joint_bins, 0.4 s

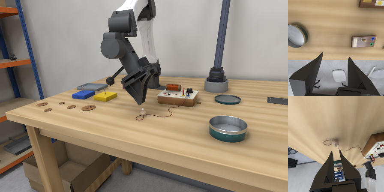R joints 17 16 102 55 60 -78, 384 -150 873, -6 50 -86, -99 -12 0, 20. L joints 1 25 76 80 90 -4, 399 297 932, -1 -1 -100, 8 100 -1, 75. Camera 846 196 1077, -77 -55 -31, -56 82 -7

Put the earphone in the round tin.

128 130 137 117 128 129 69 128 128 128 128 128 128 255
